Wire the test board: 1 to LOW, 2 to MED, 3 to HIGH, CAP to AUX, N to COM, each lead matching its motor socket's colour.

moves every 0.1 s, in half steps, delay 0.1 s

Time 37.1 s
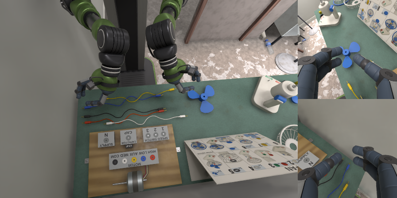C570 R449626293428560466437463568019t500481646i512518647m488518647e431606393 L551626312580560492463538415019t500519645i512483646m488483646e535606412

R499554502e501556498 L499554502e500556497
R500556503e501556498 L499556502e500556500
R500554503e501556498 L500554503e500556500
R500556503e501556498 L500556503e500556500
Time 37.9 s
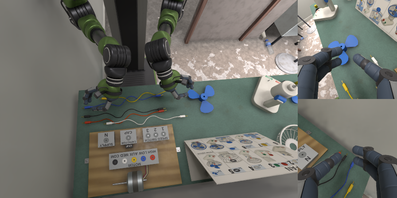C570 R449644293428560466437463568019t500481646i512518647m488518647e431623393 L551644312580560492463538415019t500519645i512483646m488483646e535624412

R499556502e501556498 L499556502e500556500
R500554503e501556498 L500554503e500556500
R500554503e501556498 L500554503e500556500
R500554503e501556498 L500554503e498556499
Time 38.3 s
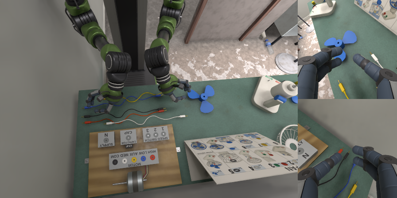C570 R449653293428560466437463568019t500481646i512518647m488518647e431632393 L551653312580560492463538415019t500519645i512483646m488483646e535633412

R499550502e501556498 L499550502e500556497
R500542500e502556497 L499542502e499556494
R500528500e502542497 L500528500e499542494
hold
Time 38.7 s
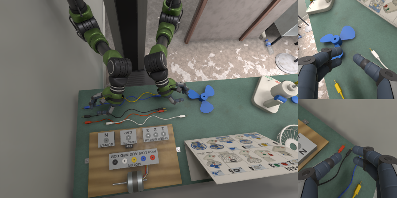C570 R449661293428560466437463568019t500481646i512518647m488518647e431641393 L551661312580560492463538415019t500519645i512483646m488483646e535642412

R500506503
hold
hold
hold
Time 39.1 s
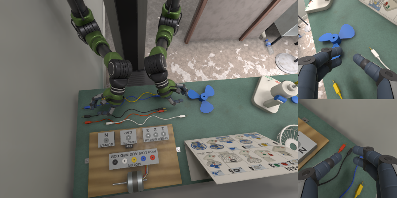C570 R449663293428560466437463568019t500481646i512518647m488518647e431644393 L551663312579560492463538415019t500519645i512483646m488483646e534645412

R497502500 L499502502
R492508497500498500500 L491504499500502500500
R483516493500496500500 L479510495500506503500
R469530485500494500500 L461518486501510506500
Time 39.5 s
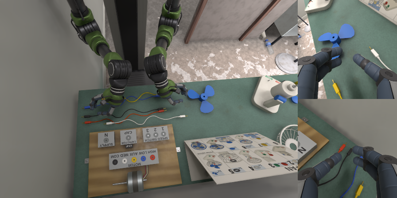C570 R449663292428560466437463568019t500481646i512518647m488518647e431644393 L551663311579560492463538415019t500519645i512483646m488483646e534645412

R454546479500492500500 L444528479501512508500
R441560469500490500500 L425536471503514510500
R430570464500488500500 L413544464502516511500
R430572464500488500500 L403546460502518511500
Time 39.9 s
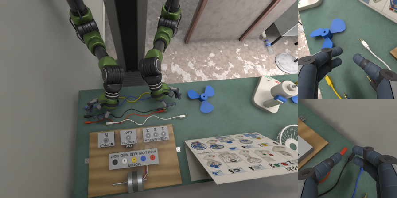C570 R442671288429560463434462565019t500481646i512518647m488518647e429645395 L542668307576564487456537418019t500519645i512483646m488483646e534645410

R435566468498488499500 L402550459502518511500
R450552476498490499500 L400550460503516512500
R465536484 L400550460503516512500
R480520490 L408544463503516512500
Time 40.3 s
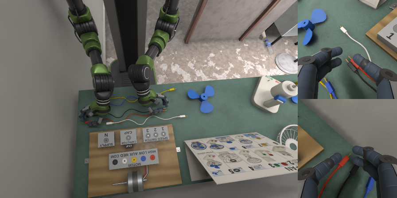C570 R432681283432560459430463561019t500481646i512518647m488518647e427645397 L526676300571568481446535424019t500519645i512483646m488483646e531644404

L420540467502516511500
R497502500499498502500 L439530476501514508500
L456520483501512508500
L474512491
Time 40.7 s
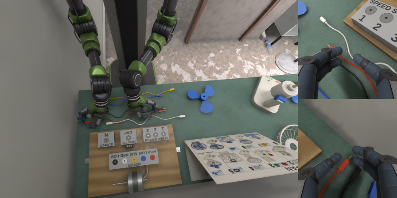C570 R430683282432560458429463560019t500481646i512518647m488518647e427645397 L513682295566572477438533429019t500519645i512483646m488483646e527643398

hold
hold
hold
hold
hold
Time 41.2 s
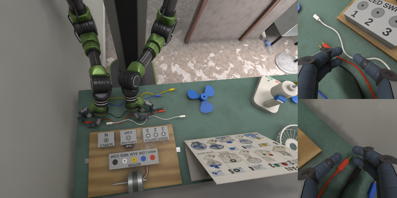C570 R430683282432560457429462560019t500481646i512518647m488518647e427645398 L511684294563573475436532430019t500519645i512483646m488483646e526643396

hold
R500498500
hold
hold
R502498501
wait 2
L500504503493500503500
L500510503485498507500
L499518504476496510500
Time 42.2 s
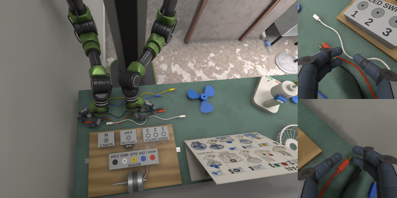C570 R430683282432560457429462560019t500481646i512518647m488518647e427645398 L511684294563573475436532430019t500519645i512483646m488483646e526643397

L499524504473496510500
L501526506479498509500
L501524506486498505500
L506518512493496500500
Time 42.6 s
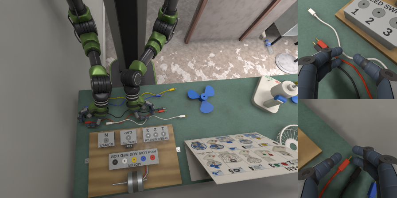C570 R430683282432560457429463560019t500481646i512518647m488518647e427645398 L511687294560573467436519426019t500519645i512483646m488483646e529644402

L510510517498492496500
L518506523501488491500
L524504525502484487500
L532504523505480484500
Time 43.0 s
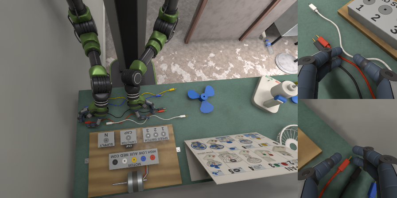C570 R430683282432560457429462560019t500481646i512518647m488518647e427645397 L512689296562571467439518423020t500519645i512483646m488483646e529644404

L539504518507478483500
L543506512509478484500
L546506508512478484500
L548508505513480485500
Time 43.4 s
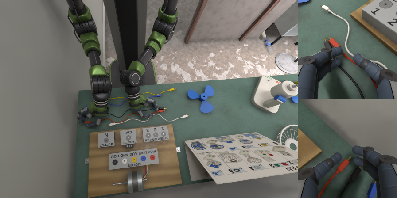C570 R430683282432560457429463560019t500481646i512518647m488518647e427645397 L517689299571566476449525418020t500519645i512483646m488483646e528644402

L546508504513482485500
L542508503514484488500t500501501
L535508503511488491500
L528508503t500503502
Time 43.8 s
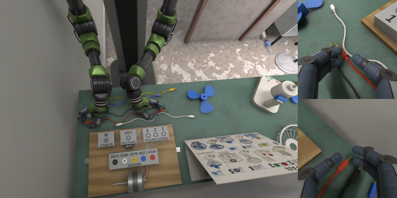C570 R430683282432560457429463560019t500481646i512518647m488518647e427645397 L523689299577562487459533415017t500517644i512483646m488483646e527643398

L518508503505494496500t500504502
Lt500505502
Lt500506502
Lt500507503
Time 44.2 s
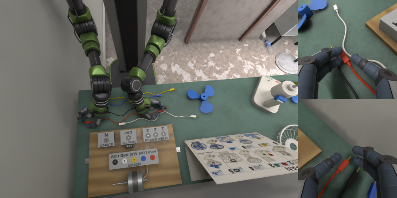C570 R430683282432560457429463560019t500481646i512518647m488518647e427645397 L526689299579560491463536414016t500516644i512483646m488483646e526643396

hold
L509506504497498500500t500511503i500497501m500497501
L508506506486496502500t500512503
L510506507479496502500t500516502i500494500m500494500
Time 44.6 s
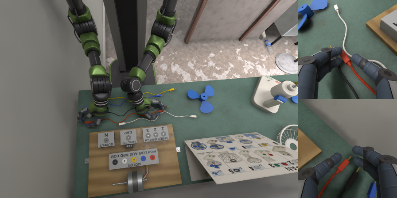C570 R430683282432560457429463560019t500481646i512518647m488518647e427645397 L526689299579560491464535414018t500517645i512482647m488482646e526643396

L510506507475498504500t500517502
L509506504478498504500t500519502i500494500m500493500
L509506501483500503500t500518501m500494500
L507506500487500501500t500520501i500495500m500492500
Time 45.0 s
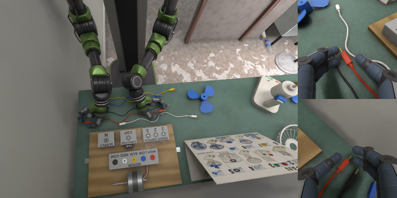C570 R430683282432560457429463560019t500481646i512518647m488518647e427645397 L527689300578560485465523409032t500525645i512476647m488476646e528644401

L507506500t500518501m500492500
L506506502493500500500t500518500i500495500m500490500
L506506502494500501500t500516500i500496500
L506508502494500501500t500517500i500494500m500491500
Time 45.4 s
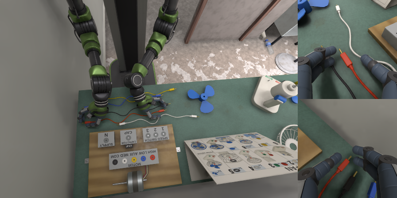C570 R430683282432560457429463560019t500481646i512518647m488518647e427645397 L528689300579559481464518408049t500535645i512471647m488468646e529644403

L507506500
L504506501497500500500
Lt500509501m500497501
L503498500t500507501m500499501
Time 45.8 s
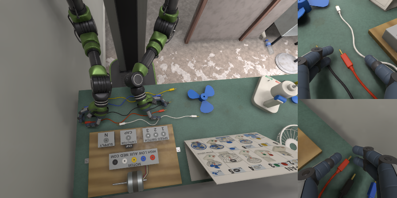C570 R430683282432560457429463560019t500481646i512518647m488518647e427645397 L528689300578559479464515408061t500542645i512466647m488461646e530644404

L503486500t500505501m500501501
L503482500504500501500t500494500i500508500m500507500
L503482500506500499500t500489500i500512500m500512500
L500484500508500499500i500512500m500512500
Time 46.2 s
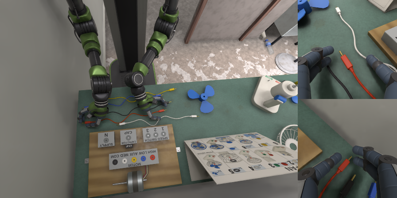C570 R430683281432560457429462560019t500481646i512518647m488518647e427645397 L528688300578559480464516408058t500542646i512469647m488464647e530644404

L500488500511500498500t500488500i500510500m500512500
L500488500514500498500t500488500i500505500m500512500
L501490498516500499500t500487500i500504500m500506500
L501490498517500497500t500494500m500505500
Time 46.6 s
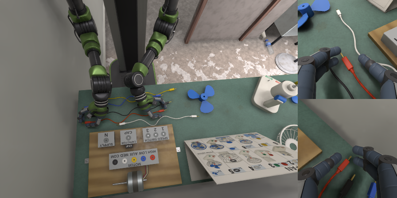C570 R430683282432560457429463560019t500481646i512518647m488518647e427645397 L528686300579559483464522409031t500527646i512480647m488478647e529644403

L501488498518500498500t500494500
L500490500518500498500t500495498i500504499m500505499
L502490501517500497500t500497500i500501500m500501500
L502490501516500499500t500499500
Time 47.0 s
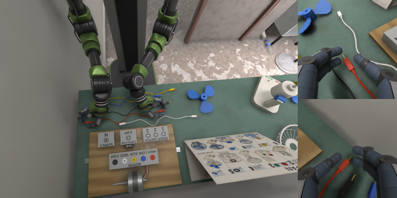C570 R430683282432560457429462560019t500481646i512518647m488518647e427645397 L529684300579560489465531412019t500519645i512483646m488482647e528643400

L503492500513500499500i500499500
L502494501i500499500
hold
hold
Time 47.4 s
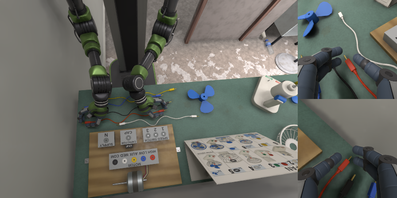C570 R430683282432560457429462560019t500481646i512518647m488518647e427645398 L529683299580560493465537414020t500519646i512483646m488482647e527643397

hold
R505506504500502500500 L496506502500504500500
R508514506 L493516503500508500500
R513526507500506500500 L489528505500512500500
R514534508500506500500 L489534505500514500500
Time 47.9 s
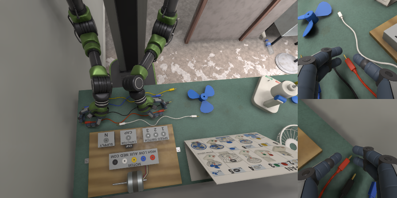C570 R431684282432560458430462560019t500481646i512518647m488518647e427645397 L528684299579560492463537415020t500519646i512482646m488482647e527643397

R511536505500506500500 L492536504500512500500
R506534505 L495534504
R503528502 L497528500500504500500
R500522503 L499524502
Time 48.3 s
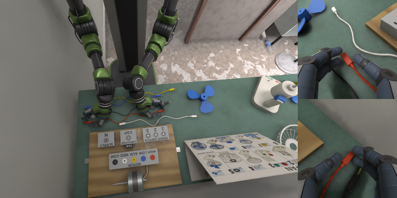C570 R432689283430560460432462562019t500481645i512518647m488518647e427645396 L527689300579560487458537417019t500518645i512482646m488482647e528643399

R499520504 Lt500503501
Rt500502501i500495500m500495500 L500520507t500498501i500504500m500505500
hold
Rt500501502i500495500m500495500 Li500504500m500506500
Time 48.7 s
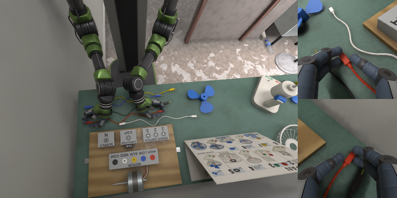C570 R433690282431559459432464563014t500486644i512517647m488517647e428645396 L527690298579559485457536417013t500513643i512483646m488482647e527643398

Rt500495502i500495500m500500499 Lt500506502i500505500m500501499
Ri500495500m500500499
Ri500495500 Li500505500
Ri500495500 Li500505500
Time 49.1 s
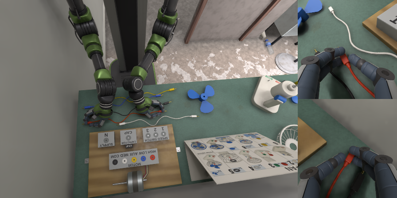C570 R433690282431559459431464563008t500488644i512511647m488516647e428645396 L526691299579559485457536417008t500511643i512488646m488483647e527643398

Ri500495500 Li500505500
Rt500501500i500497498m500496499 Li500505500
Rt500510496i500491495m500489496 Lt500501501i500503499m500504499
Rt500519491i500486492m500482493 Lt500492497i500508495m500511496
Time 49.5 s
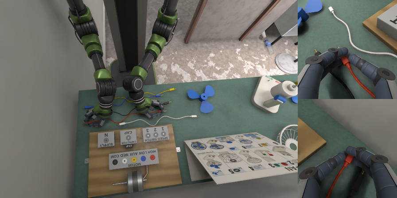C570 R433690282431559459431464563006t500488644i512506646m488516646e428645396 L526691299579559485457536417006t500511643i512493647m488483647e527643398

Rt500518490i500486492m500481492 Lt500484492i500514491m500518492
Rt500516492i500489494m500481492 L503514510t500483491i500514492m500520492
Rt500514493 Lt500485492m500520492
hold
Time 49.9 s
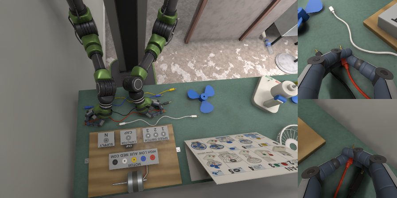C570 R433691282430559459432463563000t500494641i512499642m488515646e428645396 L527691299579559486457537418000t500506641i512500642m488484646e527643398

hold
R497502510 L503510507499496504500
R497490515 L503506507497494508500
R496470519m500480491 L502500504492490511500
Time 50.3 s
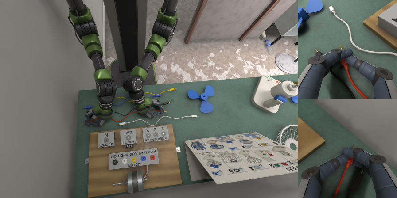C570 R433691283430559460432462563000t500494641i512499642m488514646e428645396 L527691299579560487458538418000t500505640i512500642m488484646e527643398

R496448522498502496500 L503492502489486515500
R499434522496506492500t500508497i500495498m500484494 L503484500486482519500
R500434517494512488500t500502500i500499500m500488496 L504476495484478523500
R503444507493520483500t500501501i500500501m500490497 L504468491481476526500t500489495i500508496m500518493
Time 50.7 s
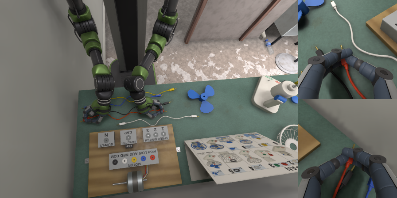C570 R432683286431561460432465564000t500493642i512499643m488514646e426645399 L527690299575565489461530413000t500505640i512500642m488485646e528643399

R504460498490526476500t500503500i500499500 L503466490481476526500t500495498i500504498m500513495
R507472487488530472500t500505498m500490496 L504466488480476528500t500499501i500500501m500509497
R508480481486532468500t500506498i500498499m500490496 L504468488480474528500
R511482478486532465500m500489496 L504468488480474528500t500497499i500501500
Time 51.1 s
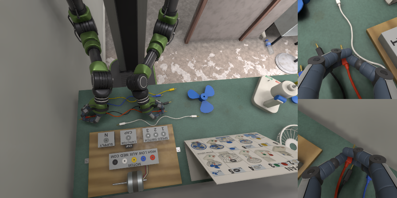C570 R433677285435568466437477575000t500491643i512500644m488514646e427645398 L527685297566575491470515406000t500507642i512499644m488485646e528643399

R512482477486532465500 L502468487481474526500t500495498i500503499
R515482476484532464500 L502468487481476526500
R518482476484530464500i500497499 L501470486481476526500m500509497
R522482474485530462500 L501472486480476528500
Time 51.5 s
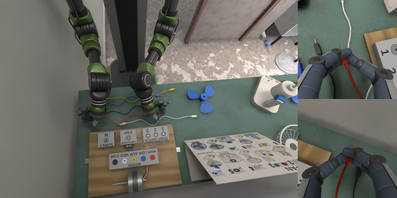C570 R435675281444578472449494586000t500492643i512500644m488514646e428645393 L527680295555583491483501402000t500507642i512500644m488485646e529643398

R523480472485528462500 L501474486480476528500
R525480472484528461500 L501474486480476528500
R529480469484528461500 L499476484480478528500t500494498
R532480469485526459500 L500476483480478528500
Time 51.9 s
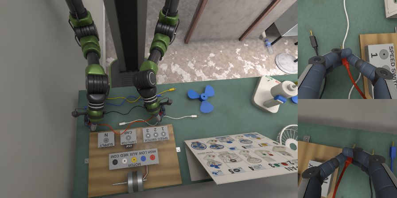C570 R439672277457586473464511593000t500491644i512500644m488514646e430644389 L527676292544589488497489401000t500507642i512500644m488485647e529643397

R535482469485524459500 L498478482479478529500
R539482466485524459500 L497478483479478529500i500503499m500510497
R542484466484522457500 L497480483479478529500
R546482464484522457500 L497482483479478529500
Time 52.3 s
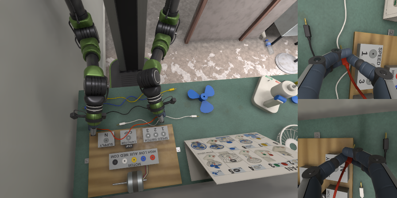C570 R445670271473592471482525595000t500491644i512500644m488514646e431643385 L526673289531593482511478403000t500507643i512499644m488485647e530643397

R550484465486520455500 L496484482479478529500t500494497
R556486464486520455500 L494484481479480529500
R560488462486518455500 L494484481479480529500
R563490461487516453500 L494486481479480529500
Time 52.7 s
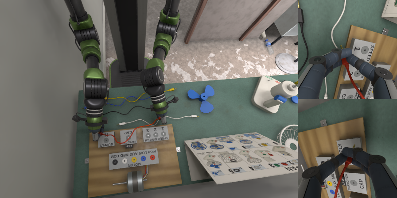C570 R454667265493594466500534594000t500491644i512500644m488514646e432643381 L525670285518595474527470408000t500507642i512500644m488485647e531643397

R567492462488514455500 L494490481478482531500
R573494461490512453500 L492492480479482532500
R578496460490512453500 L491492481479482532500
R585500458490510453500 L490494480479482532500
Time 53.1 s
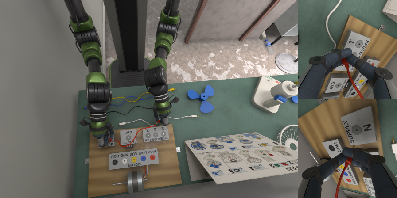C570 R466666258513591460517538591000t500491644i512500644m488514646e434642377 L524669282505593464542466416000t500507642i512500644m488485647e532643398

R593502456490508456500 L490496480478484531500
R604506455494502461500 L486500478478486531500
R614510454495498466500 L483502476481488530500
R621512452496492478500t500507497i500497498m500487495 L478506472482490529500
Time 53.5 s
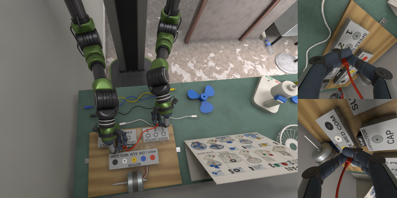C570 R481667251533583455529536589000t500491644i512500644m488514646e436640372 L522668278493588453555464424000t500507642i512500644m488485647e532644400

R627516454496488485500t500510496i500495497m500486494 L473510468484492525500
R620516456499488492500t500512494i500493496m500484493 L472512467486494522500
R609516462499488494500t500514493i500492496m500482492 L469514468488496516500
R584512472500490497500t500516492i500490495m500480491 L473514473492498511500
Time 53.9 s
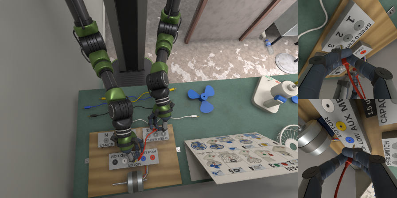C570 R501670244542580456527535590000t500492643i512499643m488514646e444635363 L518670272483582446563466430000t500507642i512500644m488485647e532644399

R560508482500492500500t500517491i500489494m500478490 L476512478495500506500
R535504493 L482506487498502503500
Rt500512495i500493497m500482492 L489502495
Rt500505498i500498499m500486494
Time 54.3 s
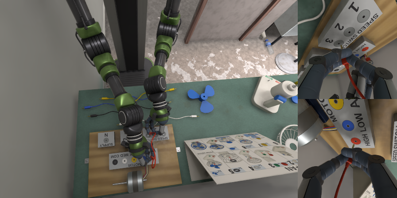C570 R511671240544580458524534591000t500493643i512498643m488514646e449631356 L514672268480580443564467431000t500507642i512500644m488485647e531643397

Rt500504499i500499500m500488495
hold
hold
hold
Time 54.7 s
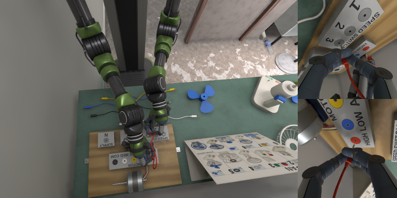C570 R511671240544580458523534591000t500491644i512499644m488514646e450630356 L514672268480580443564467431000t500507642i512500644m488485647e531643396

hold
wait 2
R492504504 L498506503
R490508507 L495512504
R491510506 L493514500
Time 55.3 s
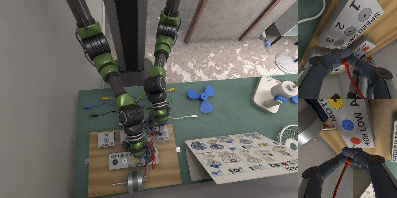C570 R511672241544580459523534591000t500491644i512499644m488514646e450630356 L514672268480580443564467431000t500507642i512500644m488485647e531643396

R499508502 L492514497
R504508498 L492512494
R510510497 L493512493
R511512498 L495510494
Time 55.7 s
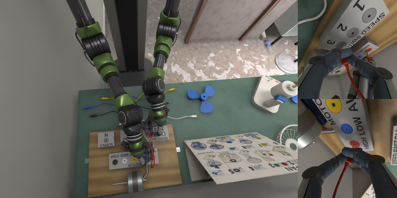C570 R511674241544580458523534591000t500491644i512499644m488514646e449631356 L513675268480580443564467431000t500507642i512500644m488485647e531643396

R511510498 L495510496
R508510499497500500500 L499510502
R506510502496500502500 L502510504500500503500
R502510504492500504500
